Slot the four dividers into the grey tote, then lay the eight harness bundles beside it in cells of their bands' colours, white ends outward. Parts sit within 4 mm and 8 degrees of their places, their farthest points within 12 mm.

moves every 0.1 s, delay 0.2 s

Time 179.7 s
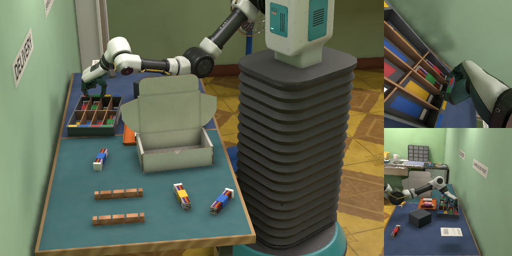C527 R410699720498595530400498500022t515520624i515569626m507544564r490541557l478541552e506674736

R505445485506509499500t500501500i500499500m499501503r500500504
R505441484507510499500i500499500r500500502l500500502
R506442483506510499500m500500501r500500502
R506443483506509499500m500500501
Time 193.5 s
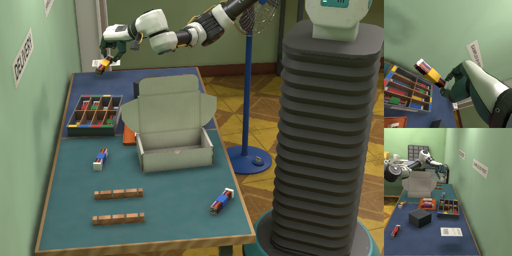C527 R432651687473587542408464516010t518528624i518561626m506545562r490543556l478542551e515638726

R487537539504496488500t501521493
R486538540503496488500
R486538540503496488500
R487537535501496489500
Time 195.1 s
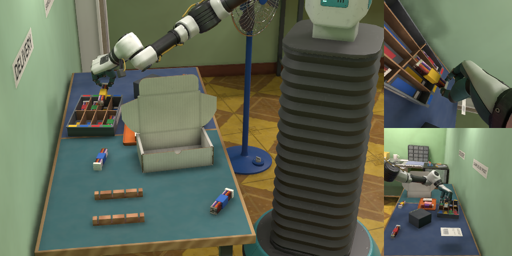C527 R420688721498587550400496503010t518528624i518561626m506545562r490543556l478542551e513632741

R501519499
R501517499
R502514499
R502509498
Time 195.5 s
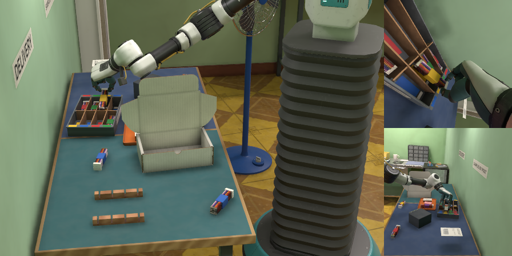C527 R420695721497584554400498498010t518528624i518561626m506545562r490543556l478542551e515637734

R502504498
R502501499
R501499498
hold
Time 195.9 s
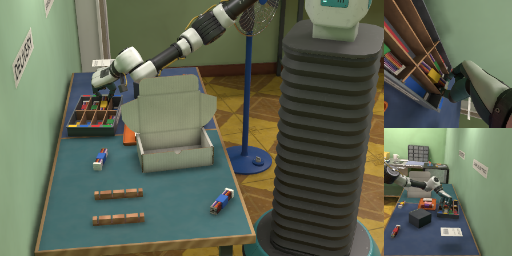C527 R420700720497584554400498498010t518528624i518561626m506545562r490543556l478542551e517640730

hold
hold
Rt501516495i501484494
R502499501t500505499i500494499
Rt500499500i500501500
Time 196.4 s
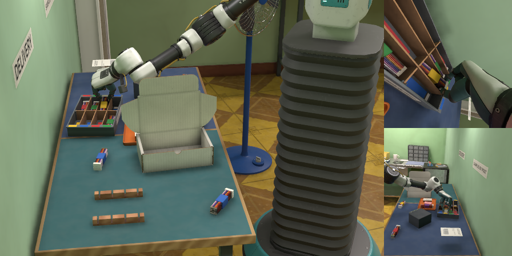C527 R419700720497584554400497498010t517528624i518561626m506545562r490543556l478542551e517640729

Rt501497500i501503500
Rt501495500i501504500
Rt500483500i500519499m500499505r500498504l500499504
Rt499477500i498521499m500498507r500499503l500499503
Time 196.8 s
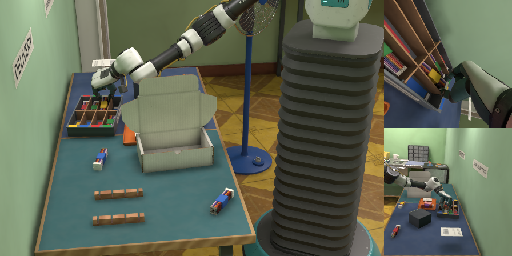C527 R420700720497584554400497498012t516527624i517563626m506545562r490543556l478542551e517640729

Rt499486500i498515499m500498508r500498507l501498506
Rt499497500i498505500m500500506r500499504l500500503
Rm500501505r500500504l500500503
Rr500500502l500500502
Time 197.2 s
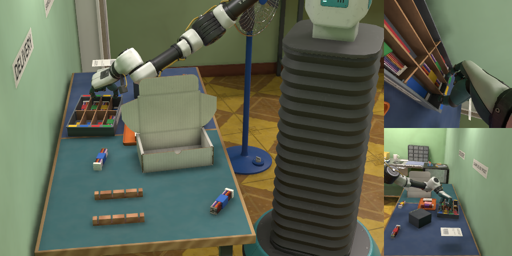C527 R420701720497584554400497498041t516507624i516583625m506543569r490542560l478540554e517640729

Rr500500502
R501496499t500501500m500500501
R502491498r500500502l501500501
R503484496500499499500r500499501
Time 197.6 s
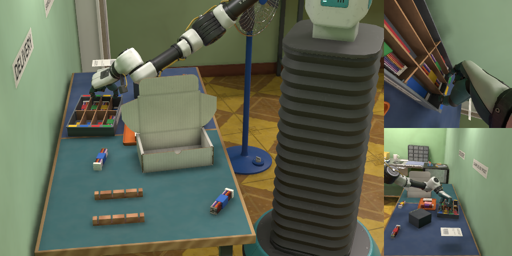C527 R420701720497584554400497498039t515510624i515583626m506544574r490541564l478540558e517640729

R507477486498494496500r500499501
R513474474496489492500l500499501
R520475461495484489500
R524477452494482487500
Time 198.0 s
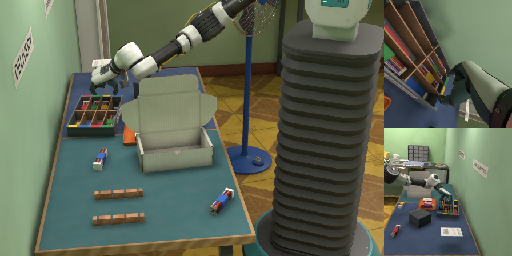C527 R421694716497585552400501493038t515510624i515583626m506544574r490540566l479540559e516638733

R524477447494482487500
R522475446495483488500
R518473447497484490500
R515470447498486492500
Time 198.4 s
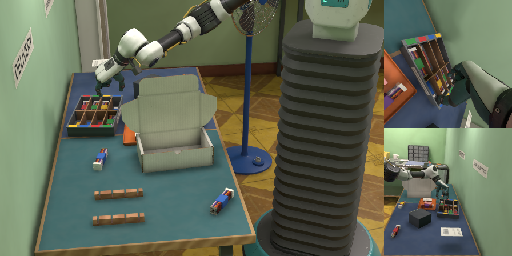C527 R430686697500589545406515469038t515511624i515583626m506544574r490540566l478539560e513633738

R511467448499489494500
R507464450500491497500
R504461451501494500500
R503460453503496502500
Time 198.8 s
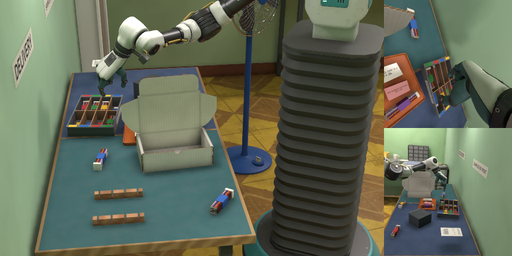C527 R435674676501590543415524452038t515511624i515583626m506544574r490540566l478539560e512635724

R504459452504497503500
R507460453505496503500
R512461452505494504500
R518464453505491504500
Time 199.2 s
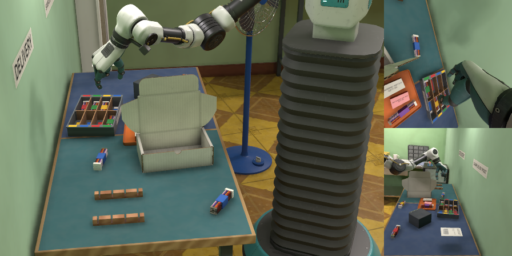C527 R435659657496588547418524448038t515511624i515583626m506544574r490540566l478539560e514634699

R526471453503486503500
R532479454502481502500
R539492457500477501500
R543502461499474499500
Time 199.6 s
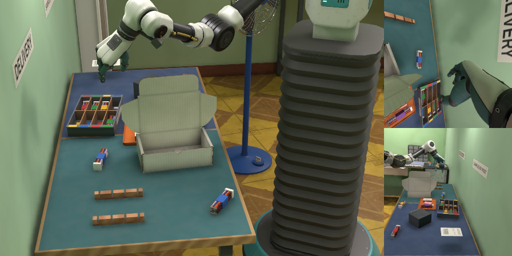C527 R442646637485585550426524437038t515511624i515583626m506544574r490540566l478539560e520628679

R547514465498471498500
R547520469497471498500
R548527472496470497500
R547529474495471497500
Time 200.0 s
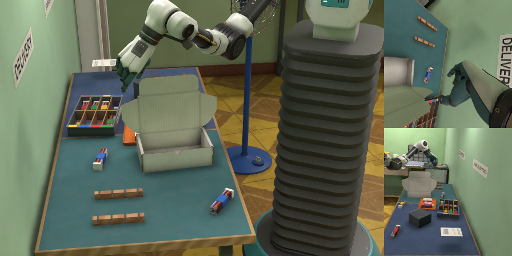C527 R459649621468586540454523414038t515511624i515583626m506544574r490540566l478539560e529634675

R546531475495471497500
R546532475495471498500
R545532474494471498500
R544532474494472498500
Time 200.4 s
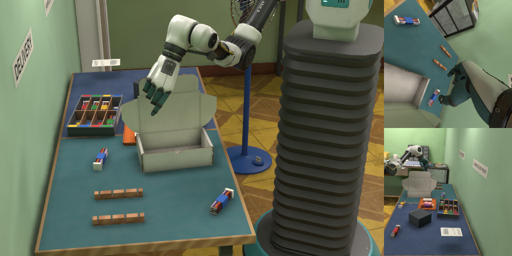C527 R476661609459589520492519402038t515511624i515583626m506544574r490540566l478539560e538645679

R543531475494472498500
R543531475494472498500
R543532475494472498500
R542531475494472499500
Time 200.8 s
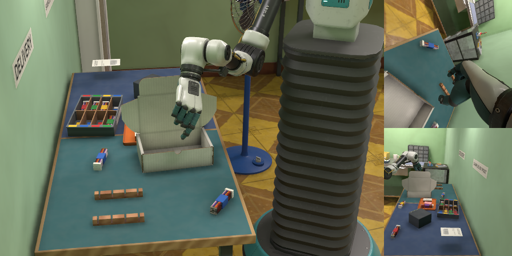C527 R494674598457590496532511406038t515511624i515583626m506544574r490540566l478539560e546652682

R543531474494472499500
R542531473493472499500
R541531473493472498500
R538529475494474499500
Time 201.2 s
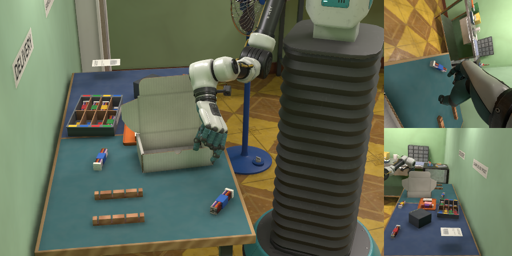C527 R511688586465590474565504424038t515511624i515583626m506544574r490540566l478539560e553654680

R530523480495480499500
R520516486495486500500
R510507493
hold
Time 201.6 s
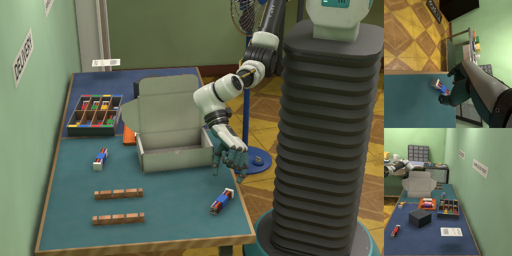C527 R525699576477588457586497449038t515511624i515583626m506544574r490540566l478539560e555651674

hold
R501498501500500500500
R501498501
R500500501t500505500i500495500
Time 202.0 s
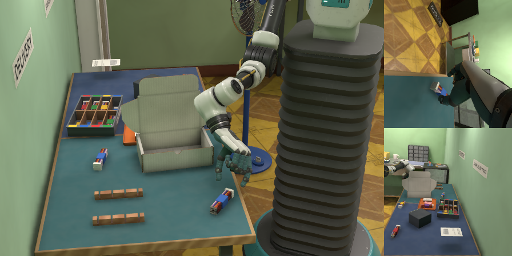C527 R526700575478587455588497452038t515511624i515583626m506544574r490540566l478539560e555650672

R499502501
R498506501
R499509501500499501500t500504500i500495500
R500511501i500495500
R501512501t500503500i500495500
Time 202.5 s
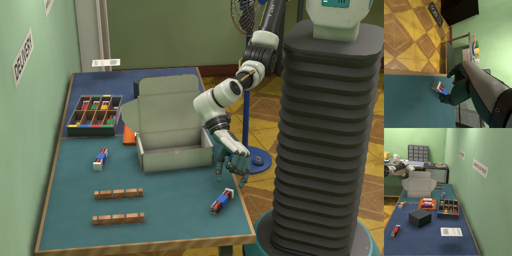C527 R526702575479587455588497452031t515515624i515579626m506544574r490540566l478539560e555650672

R501510500t500504500i500494500
R501507501t500504500i500494500
R502504501t500504500i500494500
R502501501t500504500i500494500
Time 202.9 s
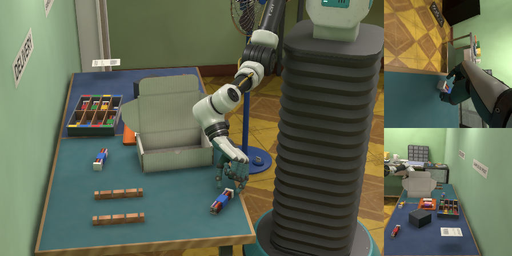C527 R525707575478587455588497453025t515518624i515573626m506544574r490540566l478539560e554649671

Rt500504500i500494500
R501498500t500504500i500494500
Rt499505500i500494500
Rt499505500i500494500
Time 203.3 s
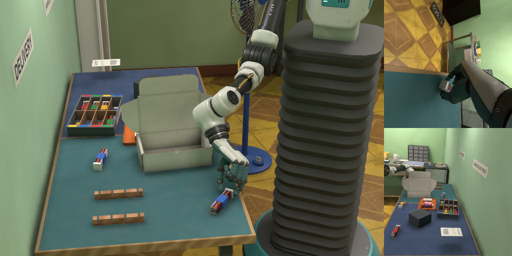C527 R525709575478586455588497453017t515523624i515566626m506544574r490540566l478539560e554648671

Rt500501500i500497500
Rt501508498i501491497m500500499r500500499l501501499
Rt502516495i503483493m500500497r500500497l501500497
Rt502523493i504479491
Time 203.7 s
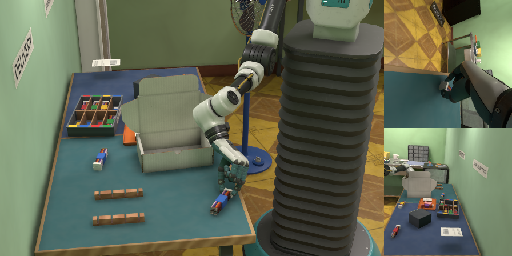C527 R525709575478587455588497453012t515526625i515562626m506544574r490540566l478539560e554648671

Rm500500497r500500497l501500497
Rt502523493i503480492m500500497r500500497l501500497
Rm500500497
Rt503523493m500500497r500500497l500500498
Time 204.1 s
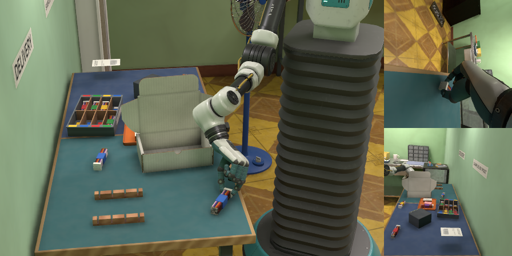C527 R525709575478587455588497453010t515527624i516559625m506544572r490540563l479539557e554648671

hold
R501497501m500500497r500501497l500501498
R501492501
R501484502
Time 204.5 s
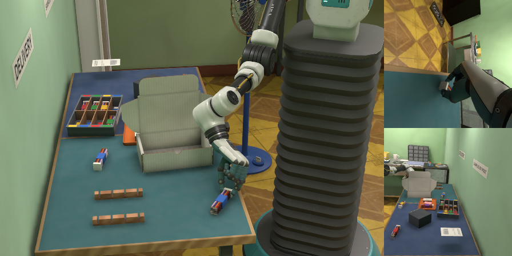C527 R525709575478587455588497453010t515527624i516559625m506544568r490540559l479539554e554648671

R499471505500498500500m500500497r499501498l500501499
R496459509501497501500
R493450514501495503500
R492446519501493504500m500501499r500502499l500501499
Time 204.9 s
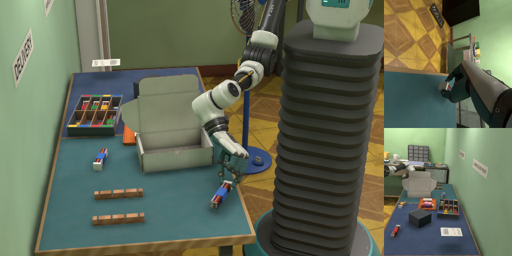C527 R525701576479586454589497454010t515527624i516559625m506544565r490541557l479541552e554650673

R490444523502493504500
R488443523502493503500
R485445524502494502500
R483447525501496502500
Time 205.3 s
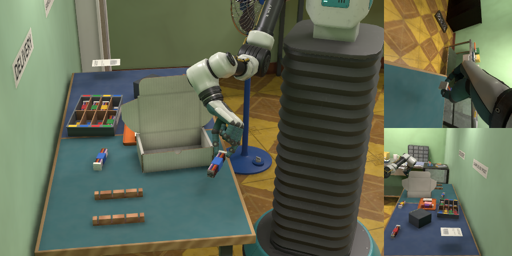C527 R521680584478586454592503461010t515527624i516559625m506545563r490543556l478542551e551651677

R480449527501497501500
R478450528
R474452528502500498500
R471454528502502497500
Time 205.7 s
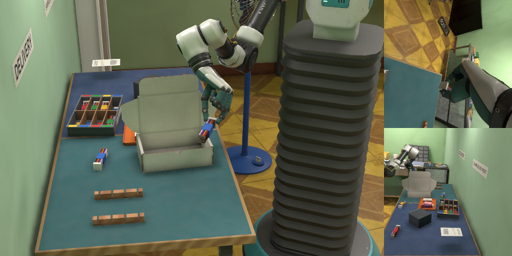C527 R513660594479586454594506467010t515527624i516559625m506545563r490543556l478542551e540648681

R469456528501503497500
R471459526501503497500
R477467522501503497500
R485477515
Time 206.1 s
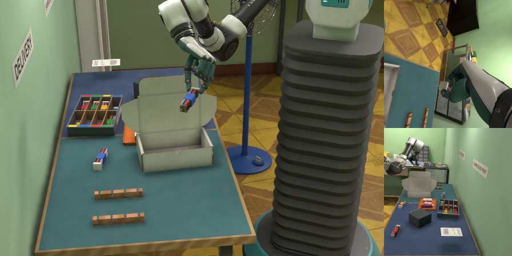C527 R501642605480588456593503464010t515527624i516559625m506545563r490543556l478542551e524640688

R493487508500501499500
hold
hold
hold
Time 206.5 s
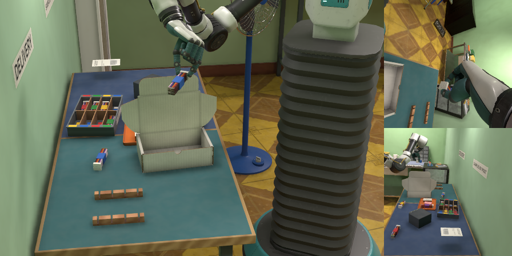C527 R496634610482589457593501462010t515527624i516559625m506545563r490543556l478542551e516633693

hold
B500498500
B498494500
B496488499
B494481499
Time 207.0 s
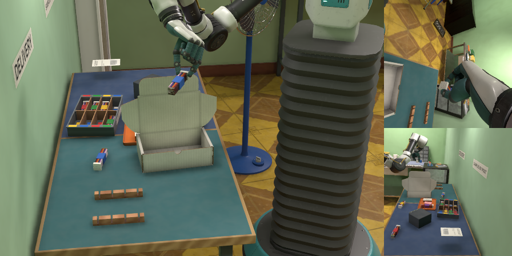C527 R496634610482589457593501462010t515527624i516559625m506545563r490543556l478542551e516632693

B492474499
B490469499
B489465498
B488461498
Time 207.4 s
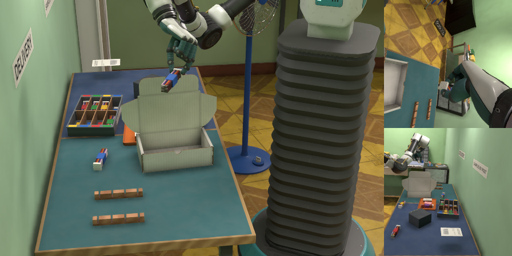C527 R490634615482589457592501462010t515527624i516559625m506545563r490543556l478542551e509632699

B487459498
B486458498
B486457498
B487458498
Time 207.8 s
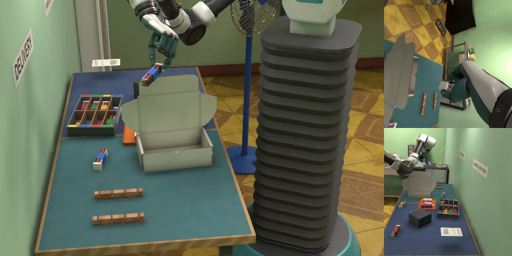C527 R476635627481589457592501461010t515527624i516559625m506545563r490543556l478542551e496632711

B487460498
B488463498
B489467498
B491472498
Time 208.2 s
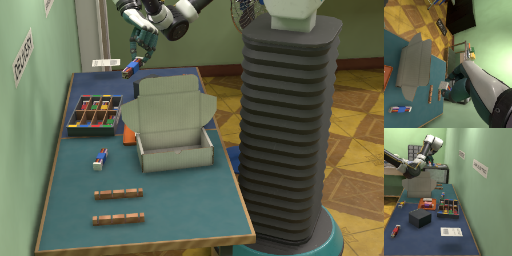C527 R461635641481589457592501461010t515527624i516559625m506545563r490543556l478542551e482632723

B493477499
B495484499
B497490500
hold
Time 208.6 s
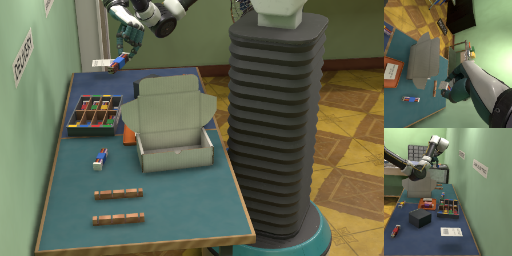C527 R451634650481588457592501460010t515527624i516559625m506545563r490543556l478542551e473633732

hold
hold
hold
hold
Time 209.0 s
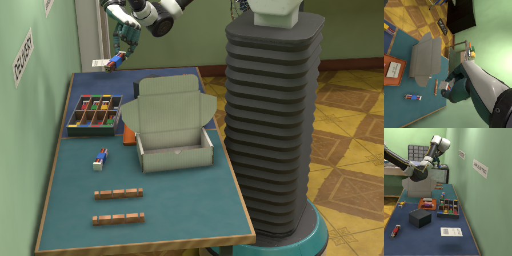C527 R449634652481589458592501460010t515527624i516559625m506545563r490543556l478542551e471633734

R498504510501499500500
R496511518502497500500
R493520530503495499500
R490527540503494498500
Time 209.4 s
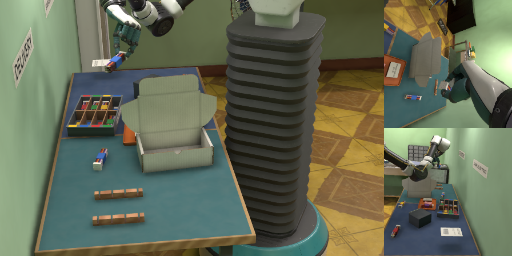C527 R448635652481589458592501461010t515527624i516559625m506545563r490543556l478542551e470632735

R488531547504494498500
R488533549505493498500
R489533548505493498500
R488533548505493498500
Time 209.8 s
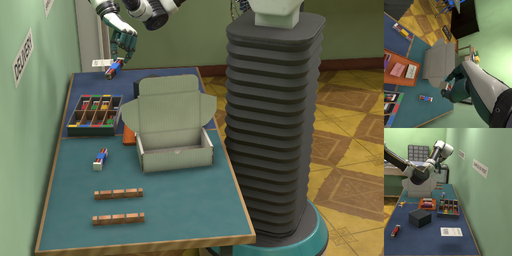C527 R445644664485591460594501467010t515527624i516559625m506545563r490543556l478542551e465631753

R488533548505493499500
R488532548505492499500
R488532549505492498500
R487531549505493498500
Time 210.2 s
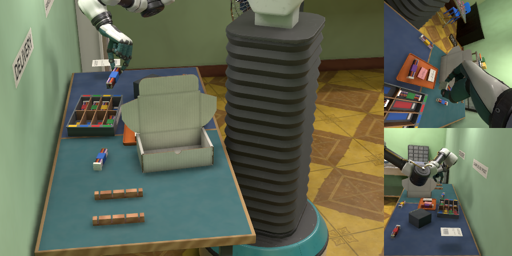C527 R439660687492594466597500477010t515527624i516559625m506545563r490543556l478542551e462624771

R488531549505493498500
R488531548505493498500
R490531542505494499500
R492530533504495499500
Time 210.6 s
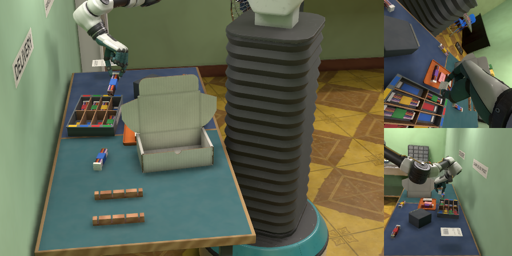C527 R434673706497596471599499487010t515527624i516559625m506545563r490543556l478542551e461618780

R497525521
R500516509502499500500
R502507503
R502501500
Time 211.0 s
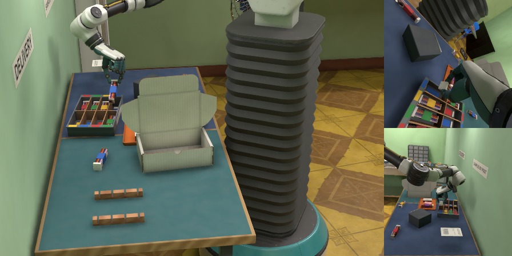C527 R431686721501597475600497494010t515527624i516559625m506545563r490543556l478542551e462621782

hold
R501498499
hold
hold
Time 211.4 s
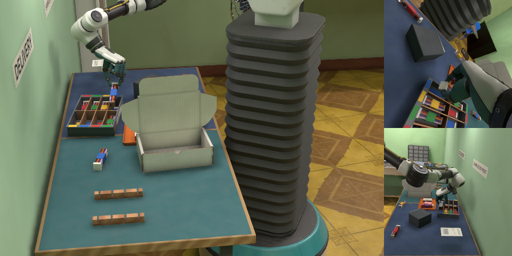C527 R431688721501597477600498494010t515527624i516559625m506545563r490543556l478542551e463623781

hold
R501503499
R501509498500499500500
R502516498
R502518499t504523492
